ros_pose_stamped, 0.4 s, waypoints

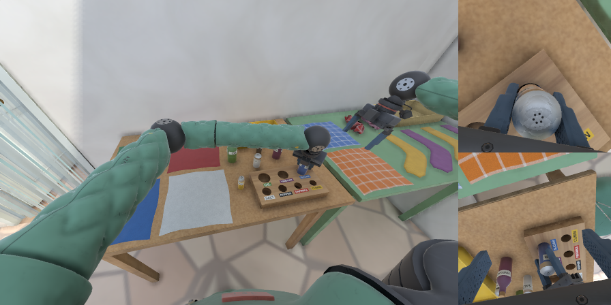R 522 -638 213, 2 29 -96, -100 5 0, 110. L 535 -460 79, 23 -29 -93, -77 -64 1, 40. Base. Head -12 42. Camera 141 -27 590, 72 -15 -68, -21 -98 -1
right_pose: {position: {x: 0.5221, y: -0.6379, z: 0.2131}, orientation: {x: -0.680, y: 0.718, z: 0.101, w: 0.108}}
right_gripper: {position: 0.1100}
left_pose: {position: {x: 0.5349, y: -0.4602, z: 0.0789}, orientation: {x: 0.889, y: -0.417, z: 0.169, w: 0.085}}
left_gripper: {position: 0.0395}
base: {forward: 0.0000, left: 0.0000, turn_left: 0.000}
head: {pan: -0.210, tilt: 0.734}

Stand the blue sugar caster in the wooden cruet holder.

right_pose: {position: {x: 0.5221, y: -0.6378, z: 0.2131}, orientation: {x: -0.675, y: 0.723, z: 0.104, w: 0.107}}
left_pose: {position: {x: 0.5348, y: -0.4595, z: 0.0726}, orientation: {x: 0.890, y: -0.414, z: 0.174, w: 0.079}}
left_gripper: {position: 0.0346}
base: {forward: 0.0000, left: -0.0006, turn_left: -0.001}
